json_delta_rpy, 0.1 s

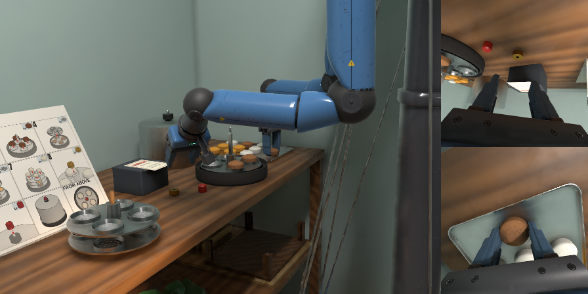R 328 -434 23, 0 0 -100, 43 90 0, 48. L 475 103 118, 45 -54 -71, 76 65 0, 52. Base. Camera 55 1144 398, 28 -94 -22, -96 -28 -4

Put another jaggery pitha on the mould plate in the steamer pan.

{"right": {"position": {"x": 0.2, "y": -0.1, "z": 1.6}, "grip": 0.44}}
